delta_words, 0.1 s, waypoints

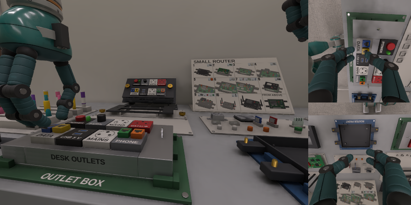R 264 -83 202, 0 100 0, -99 0 11, 30, tips 0 -24 146, 12 23 147, -12 23 147. L -169 51 200, 0 100 -1, 16 1 99, 24, tips 0 21 146, 12 -20 147, -12 -20 147. Base. Camera 133, 0 16 99, 100 0 0

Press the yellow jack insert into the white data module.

R right 0 open 1t500500500i500500500m500500500 L left 1 down 17 near 5 tipaway 0 close 1t500500500i500500500m500500500 B500500500
